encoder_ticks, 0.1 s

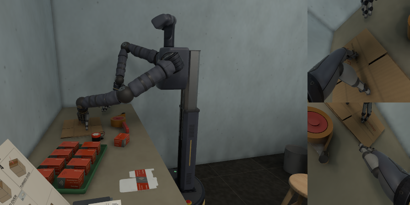R joints -67 145 24 119 47 -28 84, 424 -207 875, -27 -11 -96, 88 37 -29, 28, tips 55 104 74, 26 141 101, 5 153 102, -18 145 98, -40 120 88. L joints 58 15 -71 49 96 -53 -62, 617 23 822, 1 -7 -100, -19 98 -7, 96, tips 15 18 121, 21 -106 124, 4 -106 125, -13 -107 122, -28 -104 102. Torso joints 752. Base. Camera 353 1392 1320, -14 -96 -25, -99 14 1
1289,3693,2322,3403,2580,1727,3001,28,55,104,74,26,141,101,5,153,102,-18,145,98,-40,120,88,2708,2213,1244,2610,3143,1446,1340,96,15,18,121,21,-106,124,4,-106,125,-13,-107,122,-28,-104,102,752,0,0,2048

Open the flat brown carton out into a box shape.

1289,3695,2320,3400,2583,1731,3000,28,55,104,74,26,143,98,4,153,102,-18,144,98,-39,122,85,2710,2176,1248,2566,3142,1449,1327,94,16,8,124,21,-106,124,4,-106,125,-13,-107,122,-28,-104,102,751,0,0,2048
